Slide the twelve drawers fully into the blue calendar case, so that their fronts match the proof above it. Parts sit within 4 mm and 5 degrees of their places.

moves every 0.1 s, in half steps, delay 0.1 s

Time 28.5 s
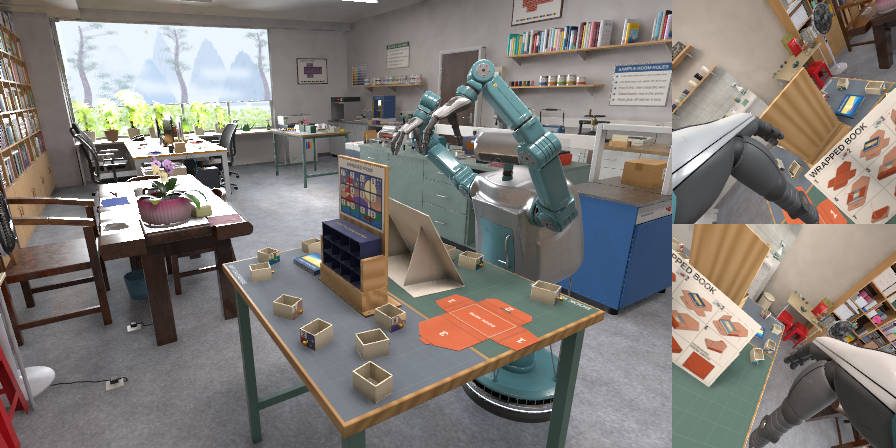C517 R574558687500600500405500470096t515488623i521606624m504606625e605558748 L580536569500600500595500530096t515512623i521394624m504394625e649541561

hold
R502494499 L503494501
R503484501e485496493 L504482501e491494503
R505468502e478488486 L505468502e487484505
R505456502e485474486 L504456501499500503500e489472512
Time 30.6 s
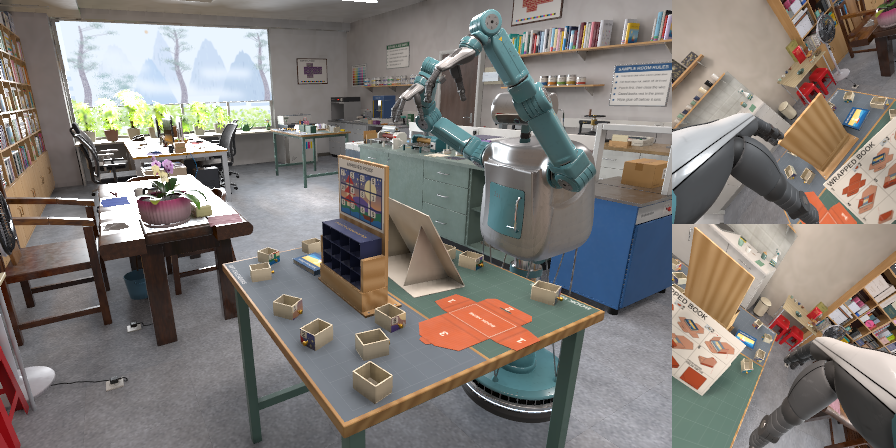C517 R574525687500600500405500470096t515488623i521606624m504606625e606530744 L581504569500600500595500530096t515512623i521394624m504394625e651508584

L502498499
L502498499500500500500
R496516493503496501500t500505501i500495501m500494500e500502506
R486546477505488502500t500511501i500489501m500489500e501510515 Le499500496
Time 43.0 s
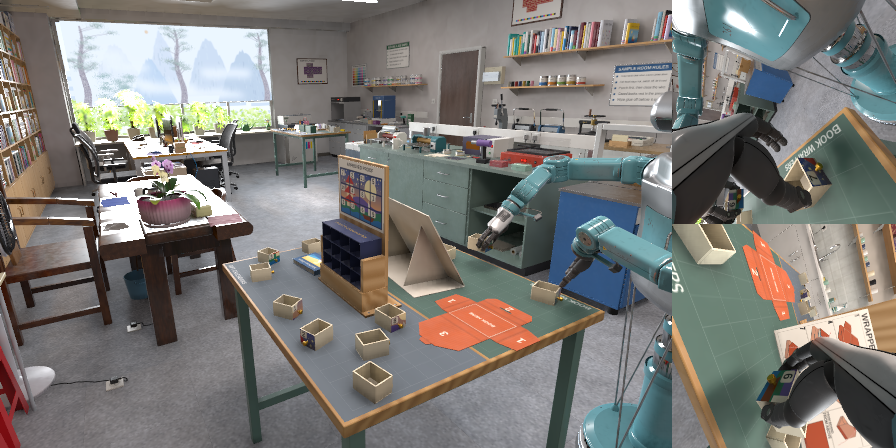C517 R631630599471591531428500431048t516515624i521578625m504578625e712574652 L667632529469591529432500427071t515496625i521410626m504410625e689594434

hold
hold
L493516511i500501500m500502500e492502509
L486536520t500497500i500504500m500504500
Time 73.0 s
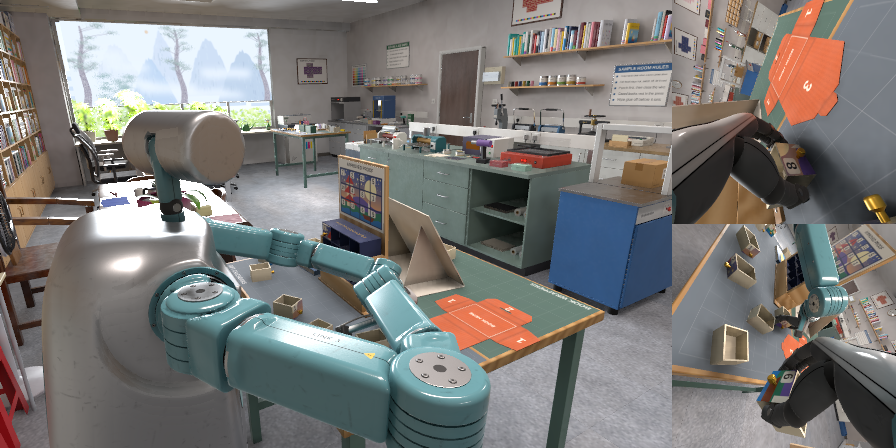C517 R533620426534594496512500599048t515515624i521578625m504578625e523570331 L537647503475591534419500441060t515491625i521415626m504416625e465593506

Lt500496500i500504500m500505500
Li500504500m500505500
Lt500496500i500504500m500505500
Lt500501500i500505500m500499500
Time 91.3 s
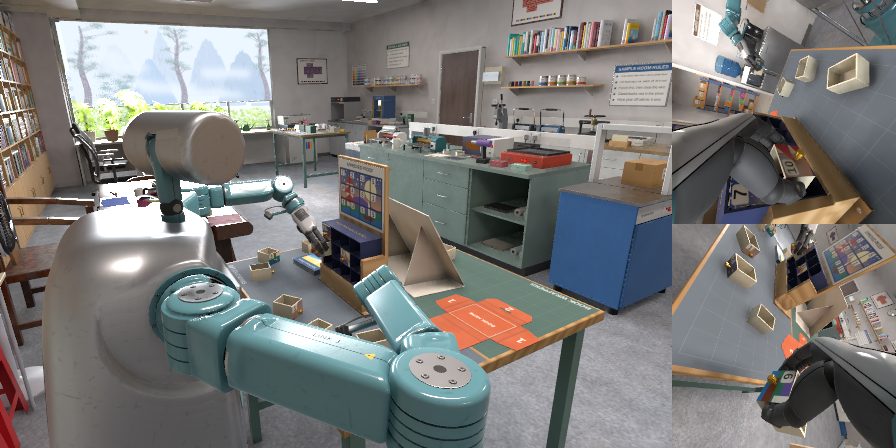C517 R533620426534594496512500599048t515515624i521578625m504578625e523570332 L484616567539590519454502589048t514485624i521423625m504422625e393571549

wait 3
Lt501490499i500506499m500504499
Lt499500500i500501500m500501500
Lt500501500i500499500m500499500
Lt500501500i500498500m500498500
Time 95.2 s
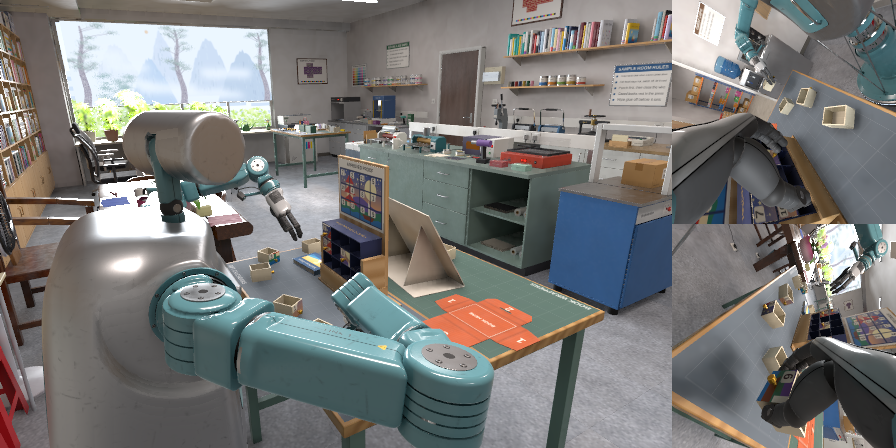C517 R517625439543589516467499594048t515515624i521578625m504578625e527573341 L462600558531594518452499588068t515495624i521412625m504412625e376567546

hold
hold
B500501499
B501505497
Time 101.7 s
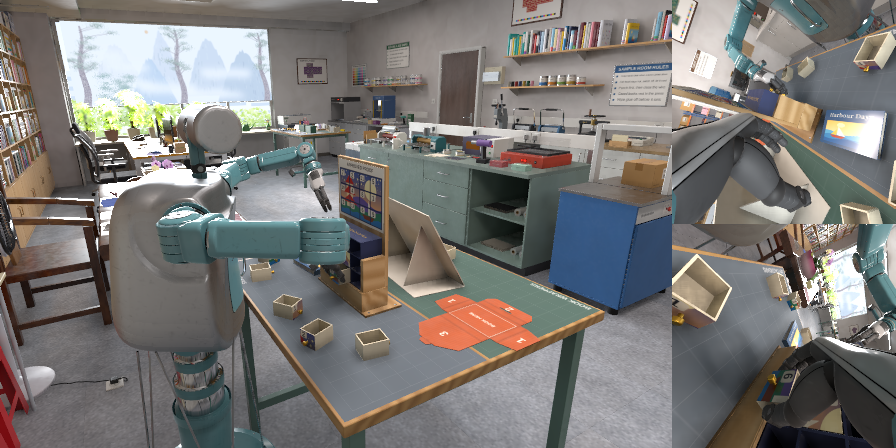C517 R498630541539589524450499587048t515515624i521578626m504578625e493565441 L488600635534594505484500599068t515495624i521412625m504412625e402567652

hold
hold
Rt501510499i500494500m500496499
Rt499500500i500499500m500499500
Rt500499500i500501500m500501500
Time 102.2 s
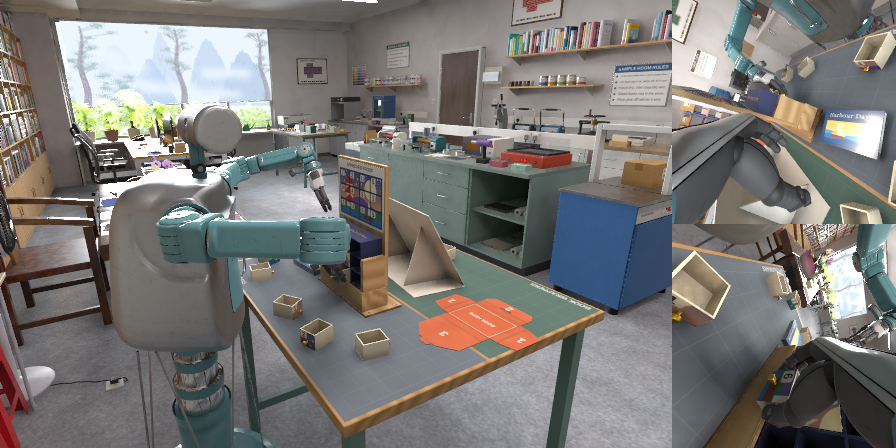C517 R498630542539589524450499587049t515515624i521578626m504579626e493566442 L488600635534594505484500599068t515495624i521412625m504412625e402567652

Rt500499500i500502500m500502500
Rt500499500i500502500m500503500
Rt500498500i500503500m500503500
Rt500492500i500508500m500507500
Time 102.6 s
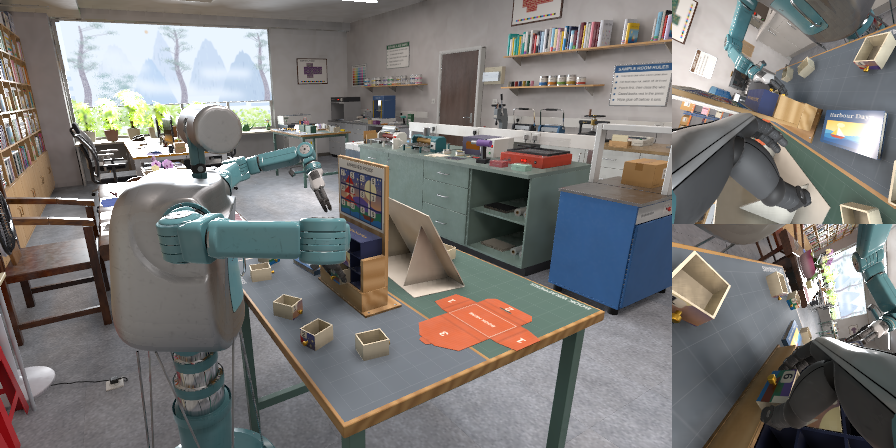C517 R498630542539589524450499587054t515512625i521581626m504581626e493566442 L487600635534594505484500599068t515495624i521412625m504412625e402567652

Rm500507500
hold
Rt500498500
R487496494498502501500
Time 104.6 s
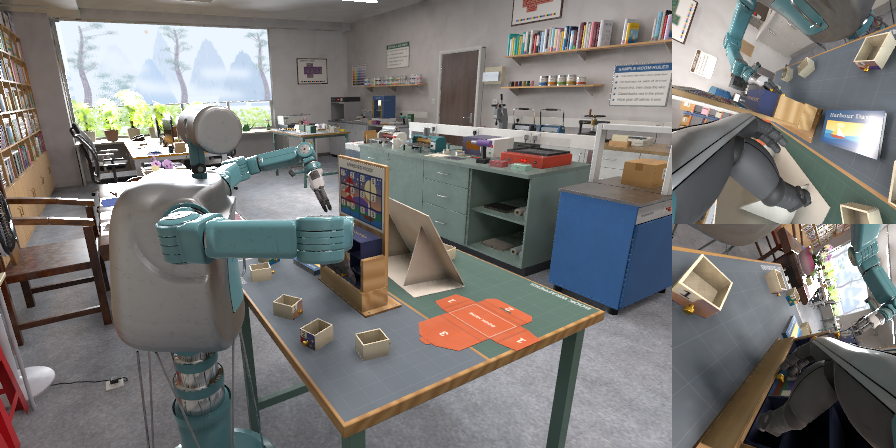C517 R504627536537591520452500588069t515505625i521588626m504588626e492564438 L487600635534594505484500599068t515495624i521412625m504412625e402567652

R451492468500502500500m500503500e489478468
R450474445501512502500m500502500
R463458430499526503500
R487458431497542503500
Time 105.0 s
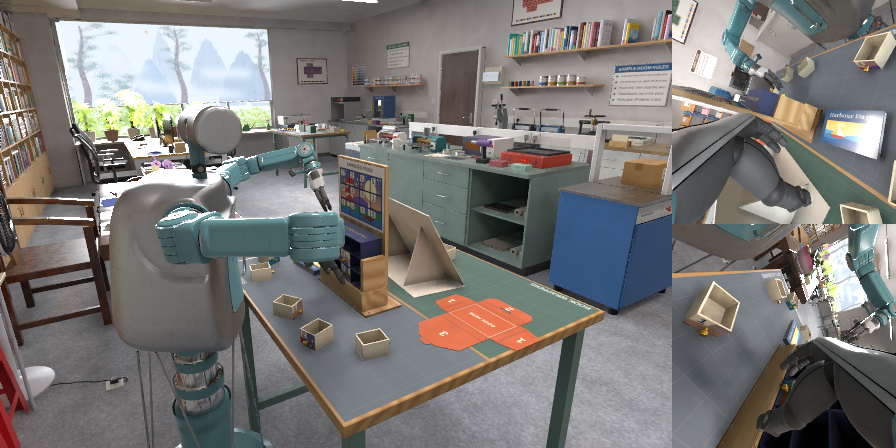C517 R496623528538591518457500590072t515504625i521590626m504591626e489560431 L487600635534594505484500599068t515495624i521412625m504412625e402567652

R508468442499554504500
R516478454499560504500
R519486462499562504500
R518490466499562504500
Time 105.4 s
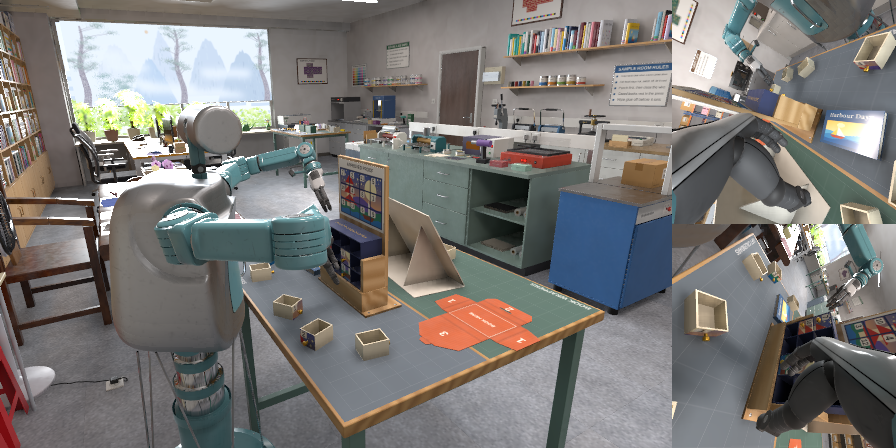C517 R497616515540592502495500600072t515504625i521590626m504591626e484558420 L487600635534594505484500599068t515495624i521412625m504412625e402567652

R519494468501562504500
R517494471501562504500e507496514
R517496471501562504500
R518496473501562502500
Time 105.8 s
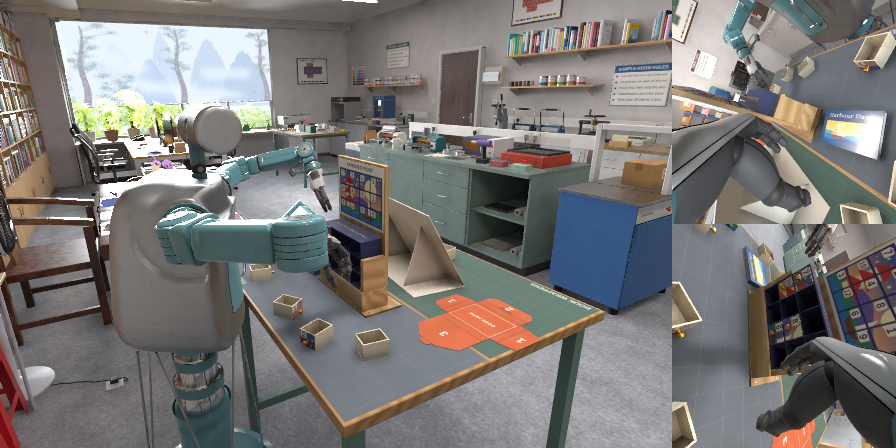C517 R501615508534593485540500592072t515504625i521590626m504591626e484559420 L487600635534594505484500599068t515495624i521412625m504412625e402567652

R520498472501562502500
R520498472501562502500
R520498472501562502500e514492533
R520498472501562502500e513492532
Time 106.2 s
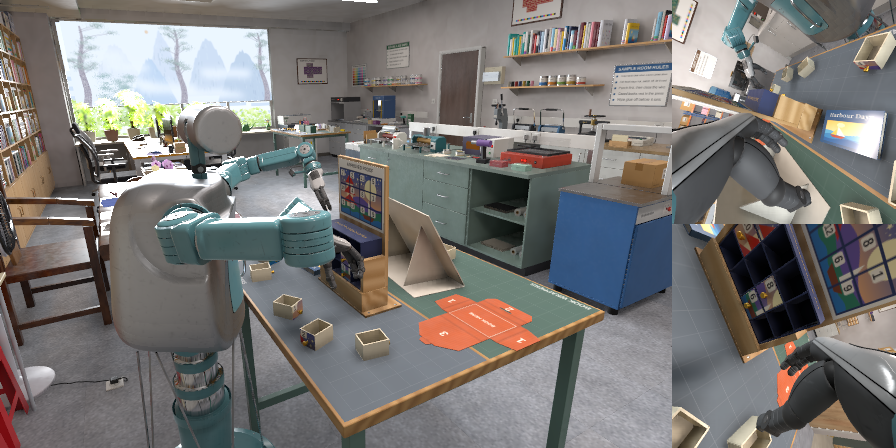C517 R504615501523594473577500564072t515504625i521590626m504591626e487558426 L488600635534594506484500599068t515495624i521412625m504412625e402567652

R520500472503560501500e510496530
R520500472503560501500
R522500471501562502500
R522500471500562500500e507478532
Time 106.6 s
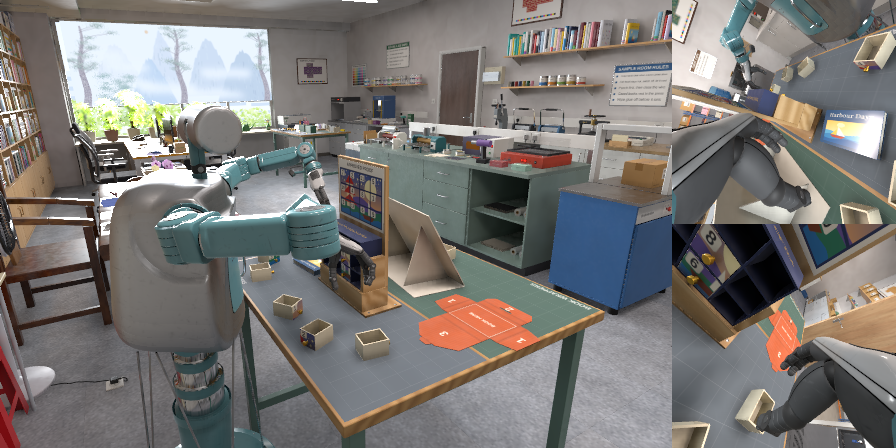C517 R508614495508594468597500524072t515504625i521590626m504591626e489558431 L488600635534594506484500599068t515495624i521412625m504412625e402567652

R522502471502560499500e501456527
R522500471502560499500e497444528
R524502473502562499500e495446535 Le499502498
R526502472500562500500e495454535
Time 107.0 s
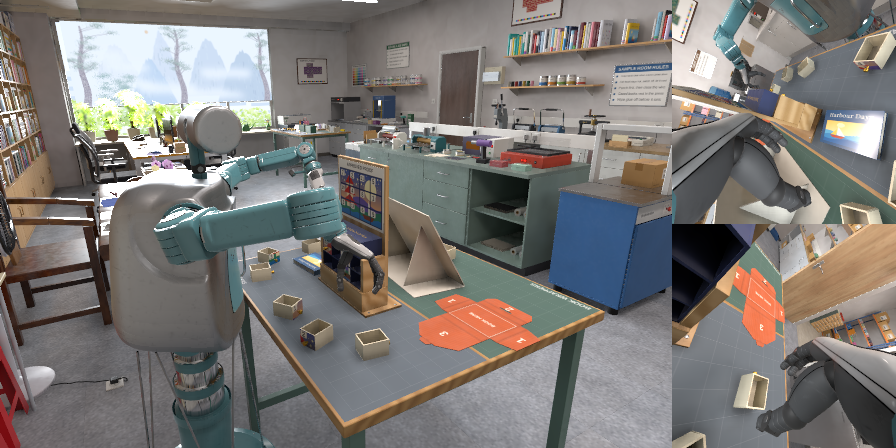C517 R512615489492595469598501479072t515504625i521590626m504591626e490551438 L487600635534594506484500599068t515495624i521412625m504412625e402567652

R527502474500560500500e499476528
R529506473500560500500e503492527
R531508474498560501500e503494528
R537510477496562501500
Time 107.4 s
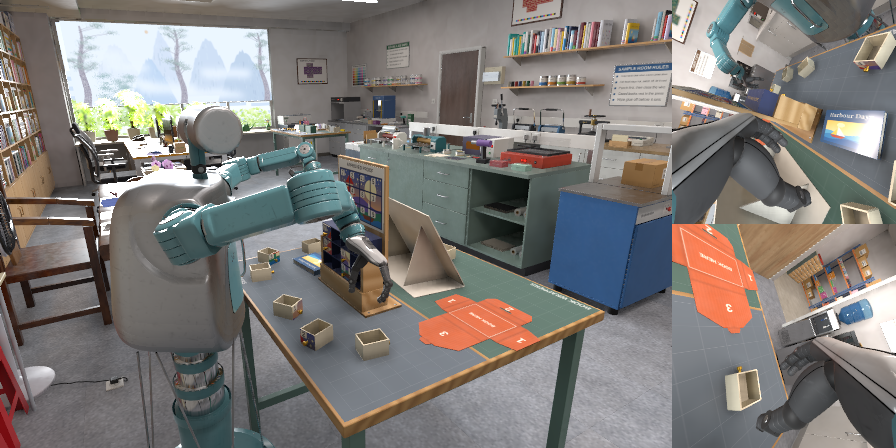C517 R518616483479595475578501438072t515504625i521590626m504591626e489544444 L488600635534594506484500599068t515495624i521412625m504412625e402567652

R544516481496560501500
R554532492494550506500
R562544502493542511500
R552550503495532510500
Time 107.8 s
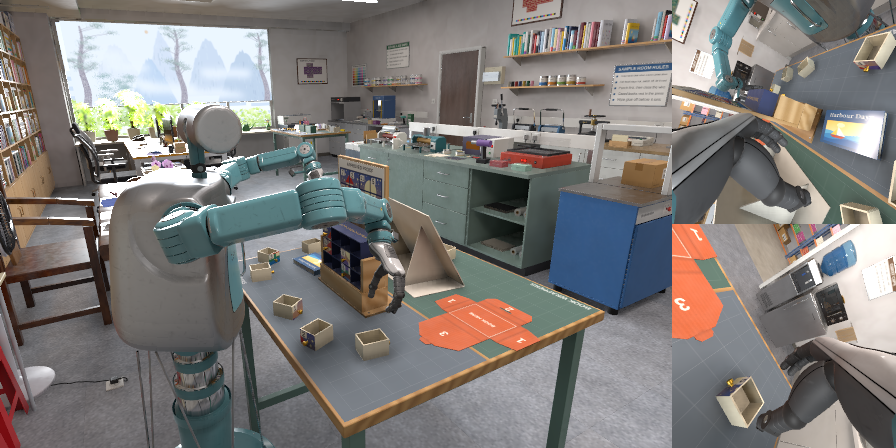C517 R527621480466593483547500411072t515504625i521590626m504591626e492550452 L488600635534594506484500599068t515495624i521412625m504412625e402567652

R523554499496520506500
R502546495499508503500
R499526496
hold
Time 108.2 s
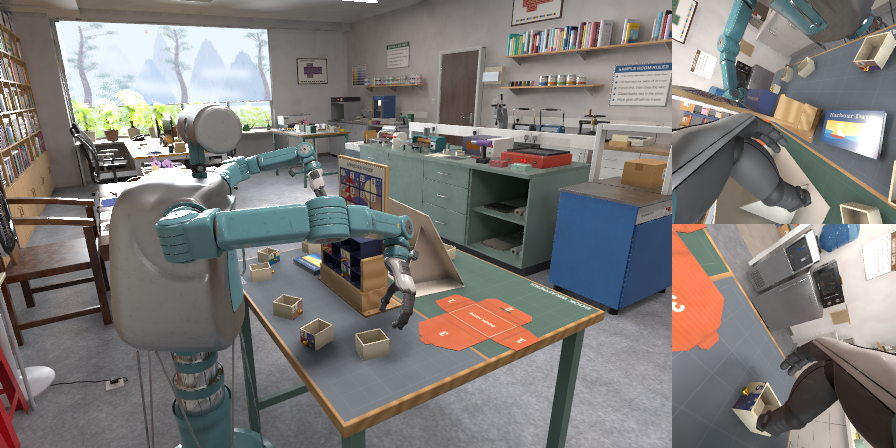C517 R532630480460590486534500406072t515504625i521590626m504591626e494562462 L487600635534594506484500599068t515495624i521412625m504412625e402567652

hold
hold
hold
R490520497498502501500t500504500i500498500m500495500
R481540494e503514497
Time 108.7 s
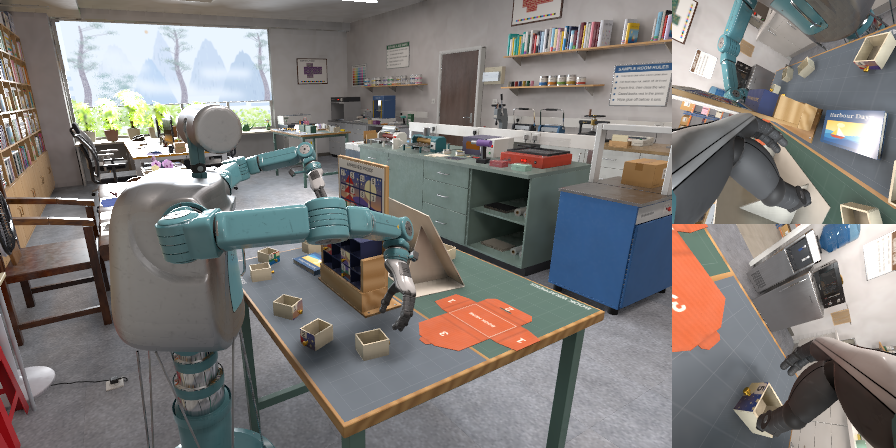C517 R532631480460591486534500406072t515504625i521590626m504591626e494562462 L487600635534594505484500599068t515495624i521412625m504412625e402567652

R476554491
R476554491i500498500
R478550493i500498500
R481542494t500499500i500502500
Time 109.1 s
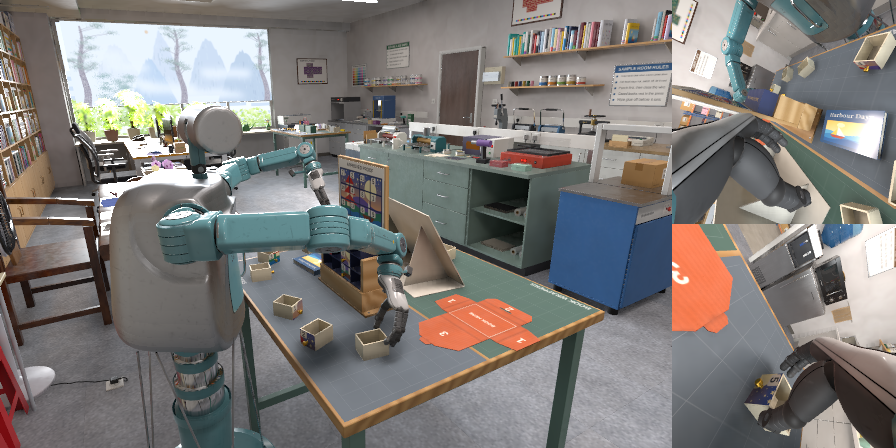C517 R527642479460590485534500406064t515508625i521588626m504586626e494566460 L488600635534594505484500599068t515495624i521412625m504412625e402567652

R490524495t500504500i499500500m500498500
Rt499500500m500500499
R500500500t500502500i500500499m500499500
Rt500508500i500496500m500498500
Rt500502500i501500500m500497500
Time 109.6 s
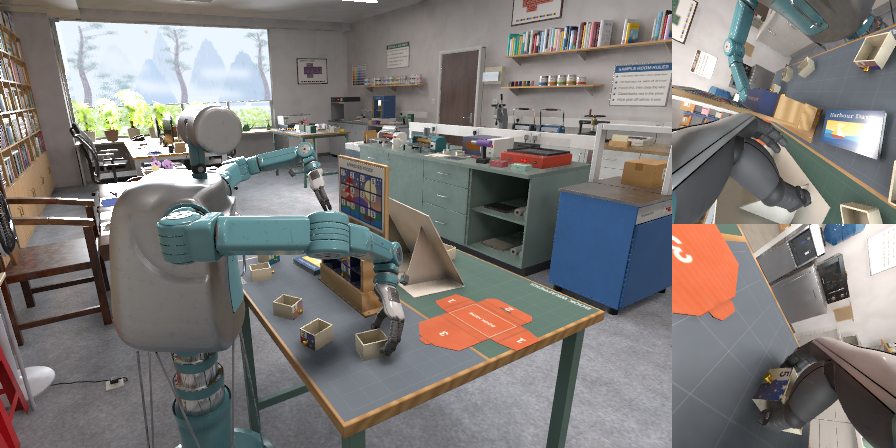C517 R525647478460590485534500406063t515509625i521588626m504585625e494569459 L487600635534594505484500599068t515495624i521412625m504412625e402567652

Rt500503500i500495500m500495500
Rt500503500m500495500
Rm500495500
Rt500498500i500495500m500499500
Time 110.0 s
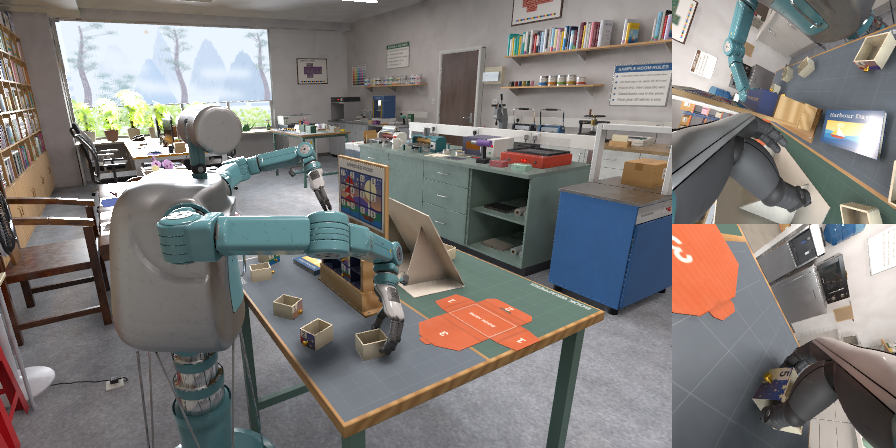C517 R525647478460590485534500406054t515513625i521584626m504581625e494569459 L487600635534594505484500599068t515495624i521412625m504412625e402567652

Ri500495500
Ri500495500m500501500
Ri500495500
Rt500504500i500498500m500498500
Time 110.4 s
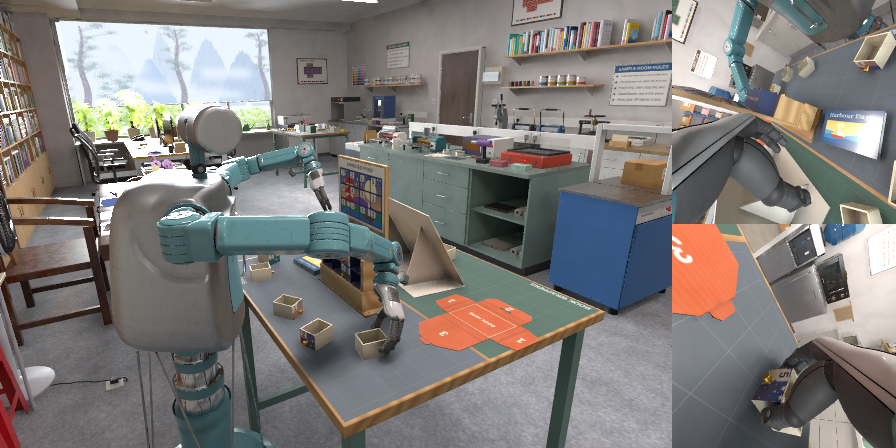C517 R525647478460590485534500406054t515511625i521578626m504580625e494569459 L487600635534594505484500599068t515495624i521412625m504412625e402567652

Rt501512499i500495499m500495499
Rt501520497i500491498m500493498
Rt501519497i500489498
R500496500t501519497i500487498m500493499
R500470500m500492499
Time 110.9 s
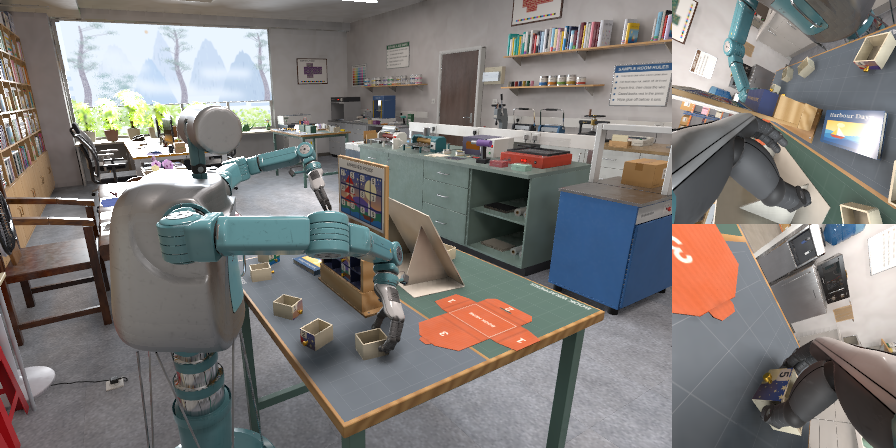C517 R525647478460590485534500406049t515514624i521578625m504578625e494569459 L487600635534594505484500599068t515495624i521412625m504412625e402567652

R500442500500494500500
R499428496500476500500i499487498e496440476
R497428492500456500500e493432468
R497442492500444500500e490438463
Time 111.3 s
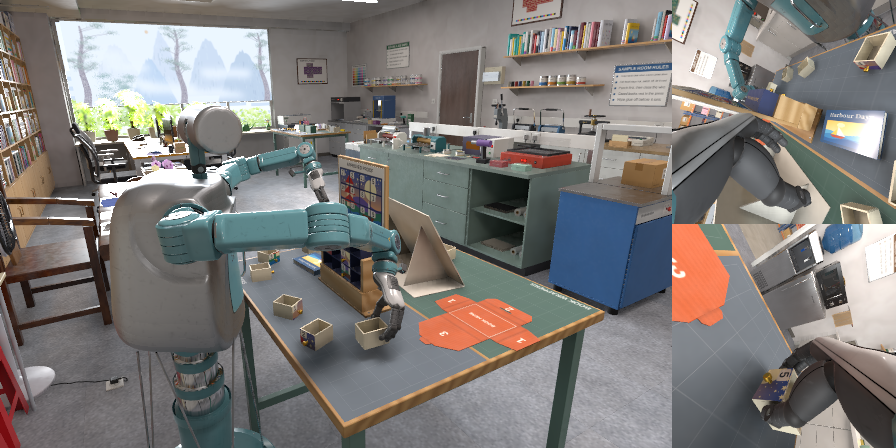C517 R525637477461591482541500409048t516514624i521577625m504578625e494562456 L488600635534594505484500599068t515495624i521412625m504412625e402567652

R497456491500440500500e488450458
R496464493500438500500e485454456
R494468494500438500500e485458456
R492470501500438500500e481460456
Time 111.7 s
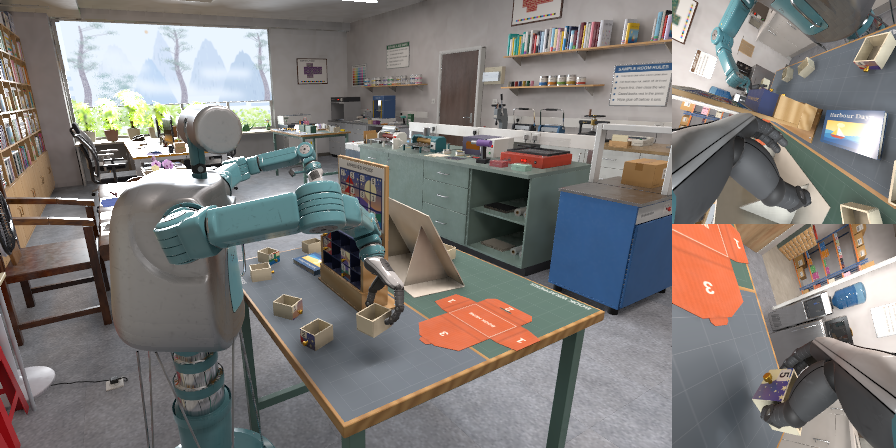C517 R524626475473591468576499435048t516514624i521577625m504577625e491550447 L487600635534594505484500599068t515495624i521412625m504412625e402567652

R487470506500440500500e479462458
R482472510501440502500
R482472515503438501500
R479474520502438499500
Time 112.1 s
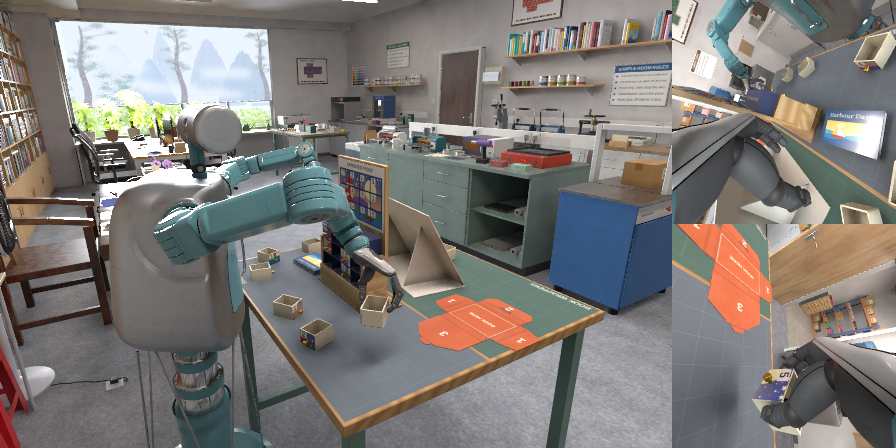C517 R522619476490591459597499475048t516514624i521577625m504577625e487542438 L487600635534594505484500599068t515495624i521412625m504412625e402567652

R476474523502440499500
R476476527501440502500e476482460
R476476529501438502500e473484458
R474478530503438501500e472490455
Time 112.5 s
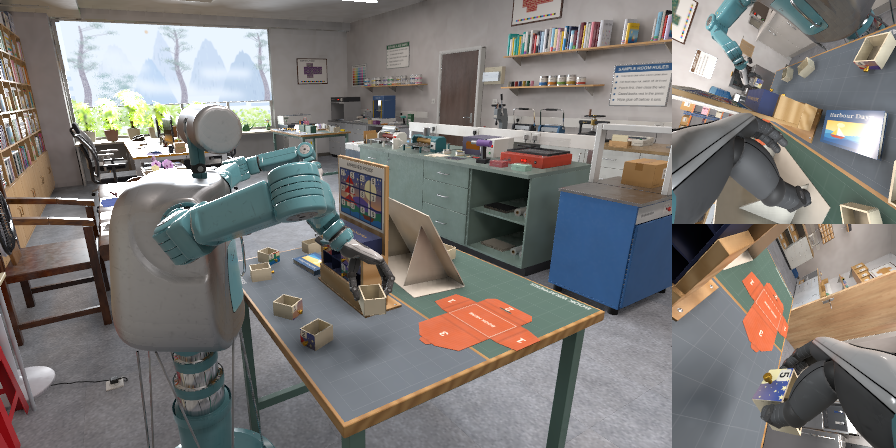C517 R518614481509591460598500521048t516514624i521577625m504577625e482538429 L487600635534594505484500599068t515495624i521412625m504412625e402567652

R471478531503440501500e472492457
R469478534503440501500e474496462
R470480536501438502500e475498464
R472480535500438500500e477500470
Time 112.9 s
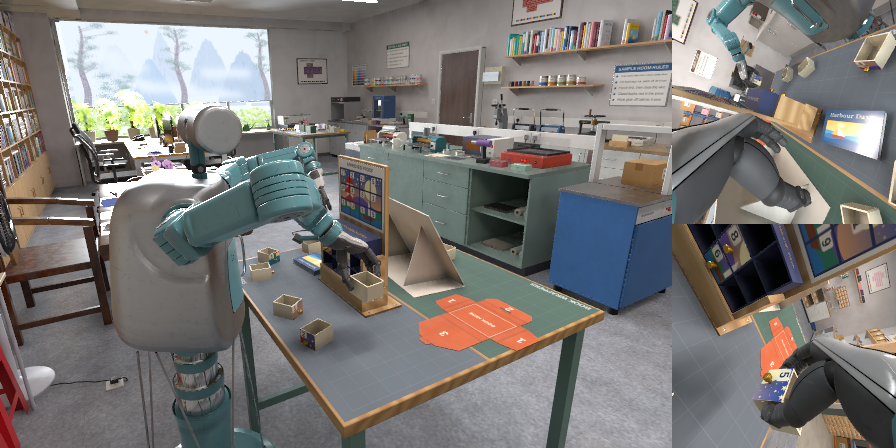C517 R513609488525592469578500562048t516514624i521577625m504577625e476536420 L487600635534594505484500599068t515495624i521412625m504412625e402567652

R472482535500438500500e479498475
R470484536500438500500
R468486536499438498500
R469488538499440496500
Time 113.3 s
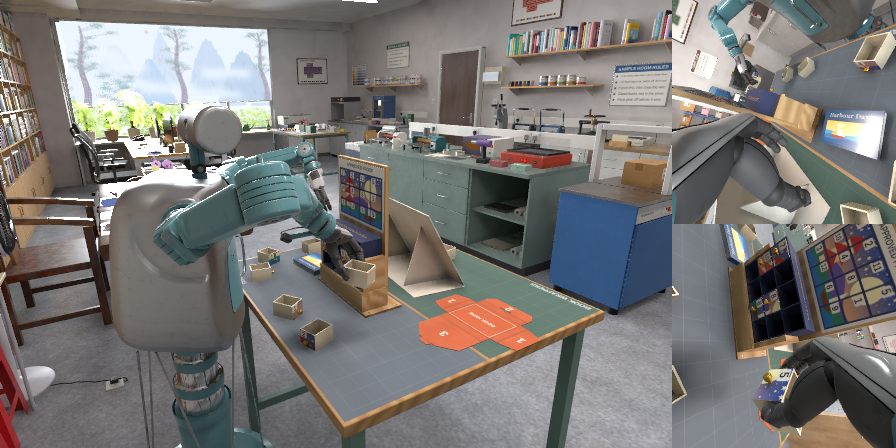C517 R507605496537591483542500591048t516514624i521577625m504577625e472536414 L487600635534594505484500599068t515495624i521412625m504412625e402567652

R469490538498440494500
R469496538499438492500t500519497e504508499
R466500537501438489500
R464506538502440487500
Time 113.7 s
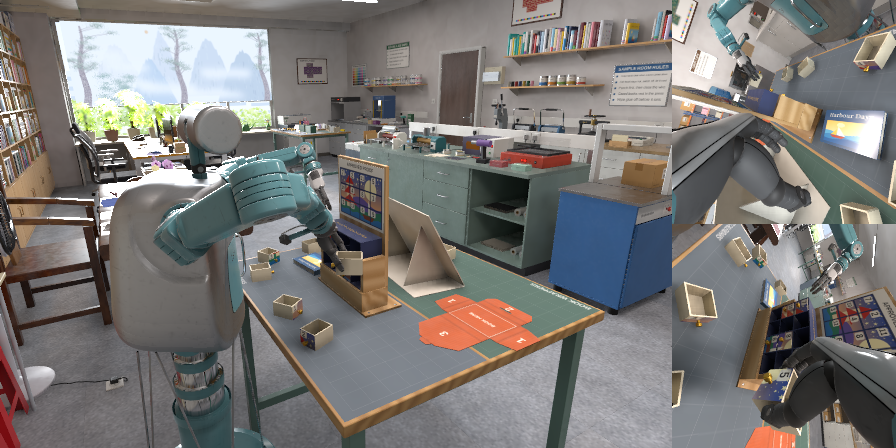C517 R500603505544590501498500600048t516514624i521577625m504577625e471535414 L487600635534594505484500599068t515495624i521412625m504412625e402567652

R465510539504440486500
R470514542506440485500
R481514543507446485500
R503510539507462489500
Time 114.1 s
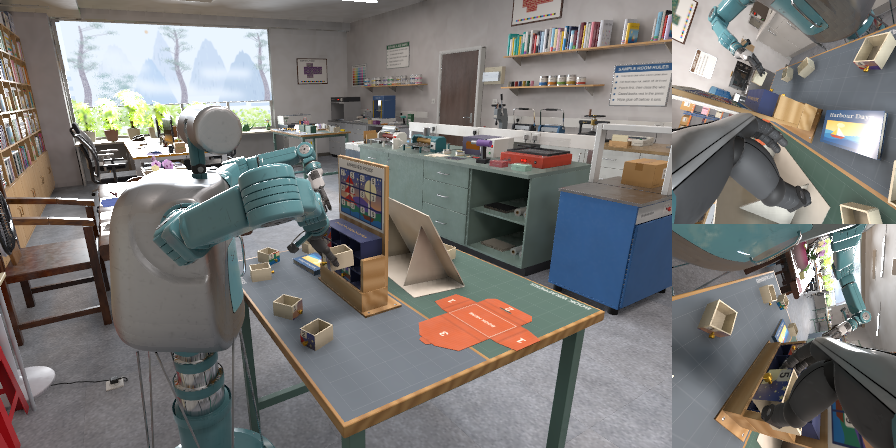C517 R493605515548585524456500590048t515514624i521577625m504577625e474537416 L487600635534594505484500599068t515495624i521412625m504412625e402567652

R524504532504478494500
R522502520503490497500
R509500508501496497500
hold
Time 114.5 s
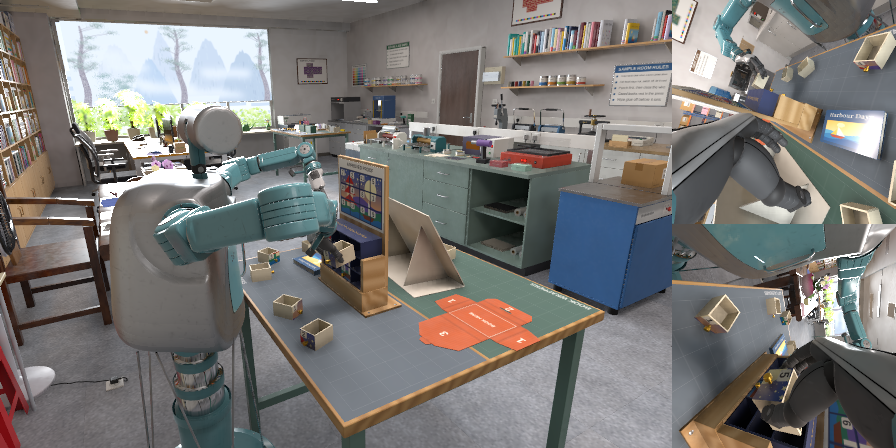C517 R496606522546581536439500579048t515514624i521577625m504577625e480545419 L488600635534594506484500599068t515495624i521412625m504412625e402567652

R500500500
hold
hold
hold
R506500500503498497500
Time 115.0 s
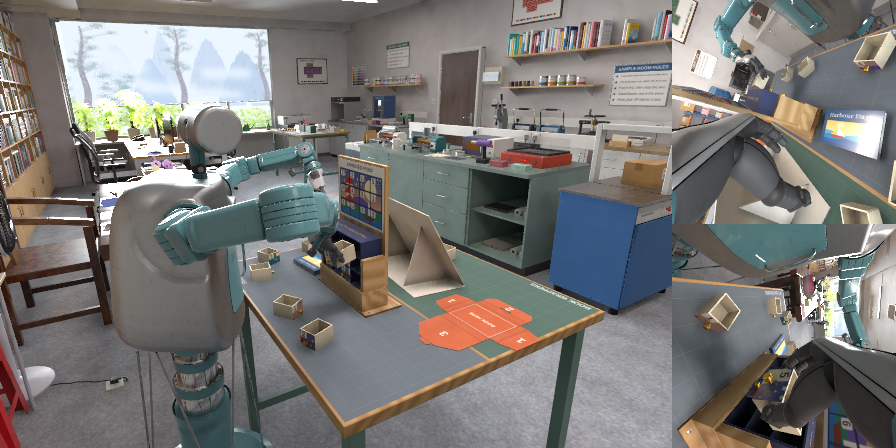C517 R496606522547581536439500579048t515514624i521577625m504577625e480545420 L488600635534594505484500599068t515495624i521412625m504412625e402567652

R513500502505498496500
R516500505
R513500506
R508504506
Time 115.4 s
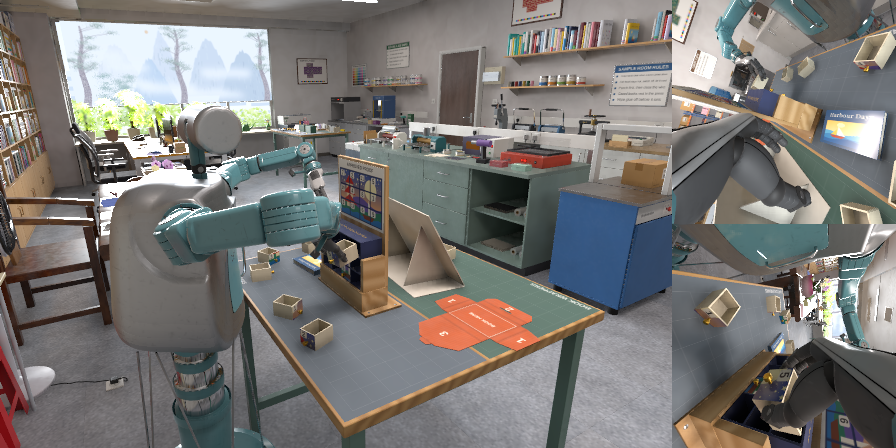C517 R498606523548579538438499579048t515514624i521577625m504577625e481547419 L488600635534594505484500599068t515495624i521412625m504412625e402567652

R503508501499500503500
R505506496496500506500
R509498495494504508500e501496502
R509492501491510511500e501474516
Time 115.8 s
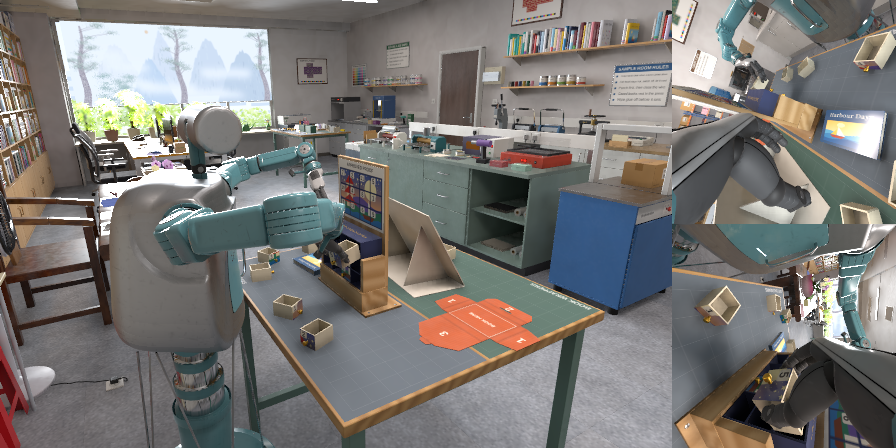C517 R499607523546581537438499579048t515514624i521577625m504577625e482549420 L487600635534594505484500599068t515495624i521412625m504412625e402567652

R508488512490516514500e504464530
R510490516490516514500e507472532
R511494515491512511500
R514492516496510508500
